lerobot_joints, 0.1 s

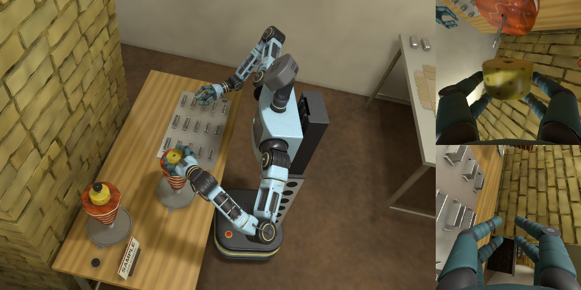R joints 37 114 -93 137 -108 -40 172, 376 -306 182, 87 46 -18, 16 8 98, 19, tips 19 -18 131, 19 18 131, -19 18 131, -19 -17 131. L joints 18 64 15 119 110 -68 -93, 472 240 404, 53 -76 -38, 69 64 -33, 70, tips 19 42 131, 19 -44 131, -19 -32 131, -19 32 131. Torso joints 712. Base. Camera 421 1056 1531, -8 -61 -78, -99 1 10
{"right_j1.pos": 37.0, "right_j2.pos": 114.0, "right_j3.pos": -92.9, "right_j4.pos": 136.5, "right_j5.pos": -107.7, "right_j6.pos": -39.6, "right_j7.pos": 171.7, "right_grip.pos": 17, "right_thumb_x.pos": 18.6, "right_thumb_y.pos": -17.6, "right_thumb_z.pos": 131.2, "right_index_x.pos": 18.6, "right_index_y.pos": 17.5, "right_index_z.pos": 131.2, "right_middle_x.pos": -18.6, "right_middle_y.pos": 17.6, "right_middle_z.pos": 130.5, "right_ring_x.pos": -18.6, "right_ring_y.pos": -17.2, "right_ring_z.pos": 130.7, "left_j1.pos": 17.6, "left_j2.pos": 63.9, "left_j3.pos": 14.6, "left_j4.pos": 118.8, "left_j5.pos": 109.9, "left_j6.pos": -68.0, "left_j7.pos": -92.6, "left_grip.pos": 63, "left_thumb_x.pos": 18.6, "left_thumb_y.pos": 42.2, "left_thumb_z.pos": 130.9, "left_index_x.pos": 18.6, "left_index_y.pos": -44.4, "left_index_z.pos": 131.2, "left_middle_x.pos": -18.6, "left_middle_y.pos": -32.3, "left_middle_z.pos": 131.0, "left_ring_x.pos": -18.6, "left_ring_y.pos": 32.2, "left_ring_z.pos": 130.9, "t1.pos": 711.7, "forward.pos": 0.0, "left.pos": 0.0, "turn_left.pos": 0.0}

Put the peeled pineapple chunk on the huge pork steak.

{"right_j1.pos": 37.0, "right_j2.pos": 114.1, "right_j3.pos": -92.9, "right_j4.pos": 136.6, "right_j5.pos": -107.8, "right_j6.pos": -39.6, "right_j7.pos": 171.9, "right_grip.pos": 17, "right_thumb_x.pos": 18.6, "right_thumb_y.pos": -17.8, "right_thumb_z.pos": 131.3, "right_index_x.pos": 18.6, "right_index_y.pos": 17.2, "right_index_z.pos": 130.8, "right_middle_x.pos": -18.6, "right_middle_y.pos": 17.7, "right_middle_z.pos": 130.5, "right_ring_x.pos": -18.6, "right_ring_y.pos": -17.2, "right_ring_z.pos": 130.8, "left_j1.pos": 12.6, "left_j2.pos": 56.9, "left_j3.pos": 15.8, "left_j4.pos": 126.7, "left_j5.pos": 104.4, "left_j6.pos": -59.0, "left_j7.pos": -98.1, "left_grip.pos": 49, "left_thumb_x.pos": 18.6, "left_thumb_y.pos": 28.2, "left_thumb_z.pos": 129.9, "left_index_x.pos": 18.6, "left_index_y.pos": -22.4, "left_index_z.pos": 129.2, "left_middle_x.pos": -18.6, "left_middle_y.pos": -21.3, "left_middle_z.pos": 129.0, "left_ring_x.pos": -18.6, "left_ring_y.pos": 21.2, "left_ring_z.pos": 128.9, "t1.pos": 711.1, "forward.pos": 0.0, "left.pos": -0.1, "turn_left.pos": 0.0}
